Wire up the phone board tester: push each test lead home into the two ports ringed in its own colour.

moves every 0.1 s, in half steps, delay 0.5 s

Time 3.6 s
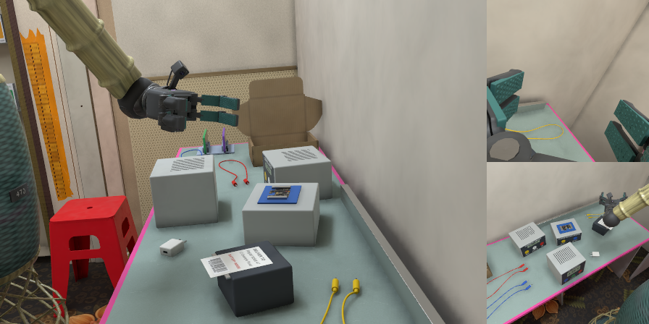C515 R482536464570506429430485430112e386442448

hold
B499500504
B496500513
B491500526
R500498504 B487500538
B483499549
R500500504 B480499559
B477499565
B475498571
R500498502 B474498575
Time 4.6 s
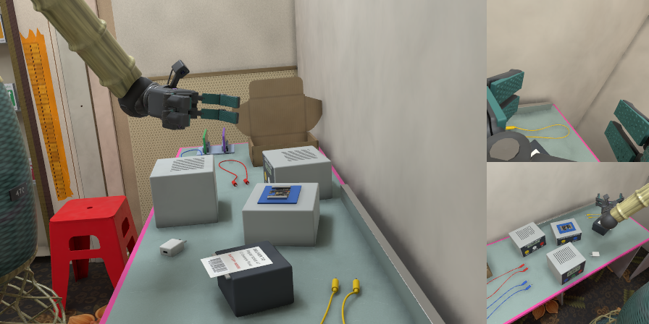C515 R482536477575506434435485425112e388442454

B474498573
R500500500 B475498571
B476498568
B478499562
B481499554
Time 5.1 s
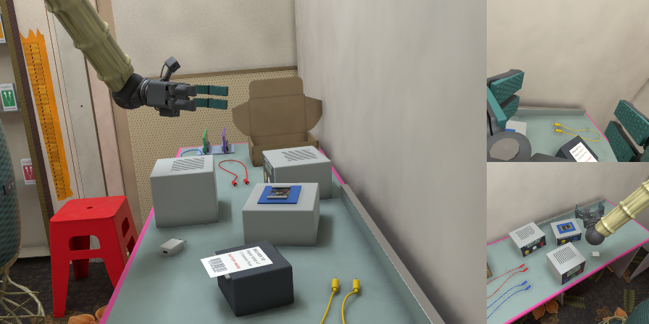C515 R476536523589506455457485411112e391442477

R500500496 B485499545
B489499533
B493499521
R502500498 B497500509
R502500496
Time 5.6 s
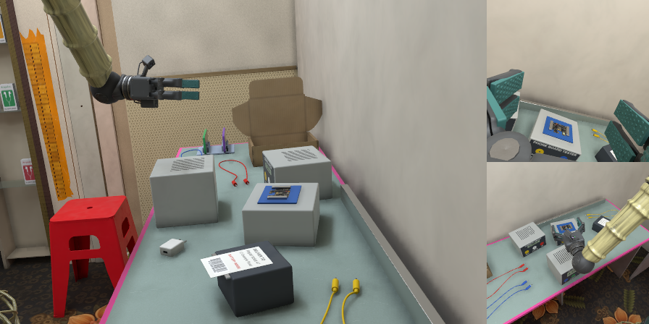C515 R459536564597506479480485403112e388442498

hold
hold
hold
hold
hold
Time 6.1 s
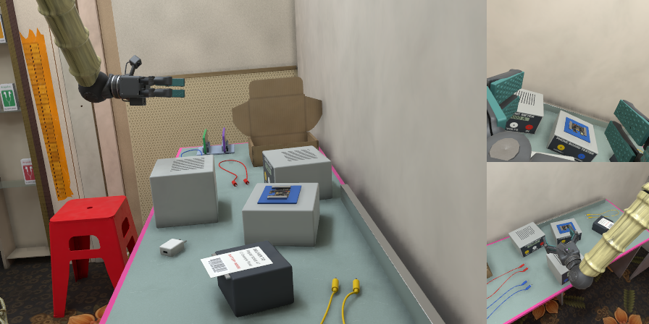C515 R453536574599507486487485402112e386442504

R504506521515500506492
R506516539535502514474
R507526543548502523500e558530464
R506528539555504532466e571536441
R504530533560508541500e572540429
R503530530562510543481e571544425
